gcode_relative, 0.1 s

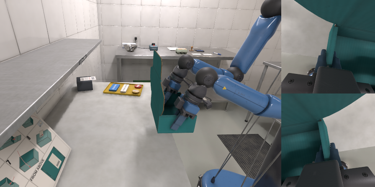R 601 -136 985, 41 -1 -91, -3 -100 0, 13. L 605 84 989, 41 -1 -91, -3 -100 0, 13. Base. Camera 806 617 1387, -10 -90 -43, -99 10 3

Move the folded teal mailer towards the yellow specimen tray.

T1 G91 G1 X0.0 Y0.0 Z0.0 A0.0 B0.0 C0.0 S0.2
T2 G91 G1 X0.0 Y0.0 Z0.0 A0.0 B0.0 C0.0 S0.0
M100 (base) 7.9 -11.7 0.2
